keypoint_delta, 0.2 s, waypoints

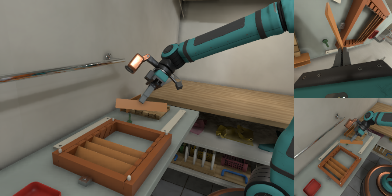R -5 234 709, -54 71 -45, 22 -40 -89, 3. Camera 345, 2 30 95, 100 -6 0

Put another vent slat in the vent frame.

R498506453489494507480495516
